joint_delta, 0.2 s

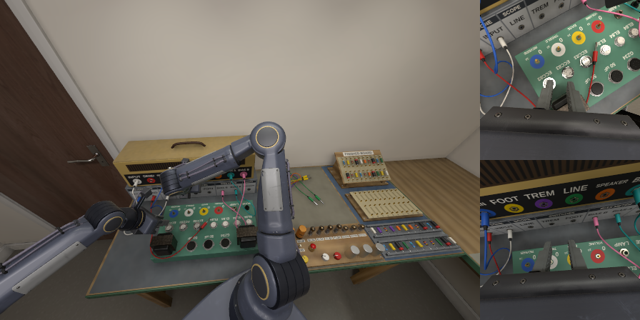R joints 19 42 51 108 -89 75 109, 518 -182 195, 43 -33 -84, -62 -79 0, 28. L joints 25 65 72 104 -75 58 1, 472 -27 171, 16 -47 -87, -95 -33 0, 23. Torso joints 558. Base. Head -40 41. Camera 39 -54 760, 58 -49 -66, -64 -77 0

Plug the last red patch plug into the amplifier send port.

R588432522566526451475500 L424514468505471487568500
